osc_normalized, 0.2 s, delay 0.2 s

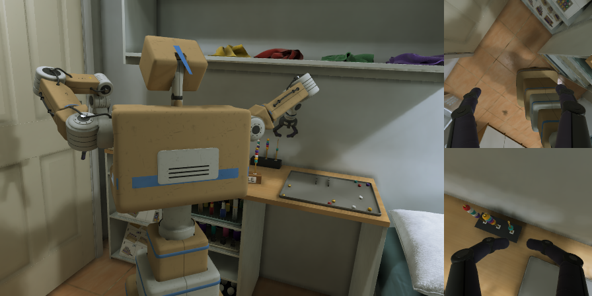R 390 -704 184, 50 -22 -84, -42 -91 -2, 26, tips 0 -22 130, 0 21 131. L 409 217 136, 0 0 -100, 0 -100 0, 126, tips 0 75 146, 0 -74 147. Base. Camera -936 276 521, 88 -41 -25, -41 -91 5

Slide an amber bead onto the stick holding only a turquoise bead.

[-0.290, -0.023, -0.062, 0.030, 0.028, -0.114, 0.58, 0.000, 0.000, 0.000, 0.000, 0.000, 0.000, 0.000, 0.000, 0.000, 0.000, 0.000, 0.000, -1.00, 0.000, 0.000, 0.000, 0.000, 0.000, 0.000, 0.000, 0.000, 0.000]
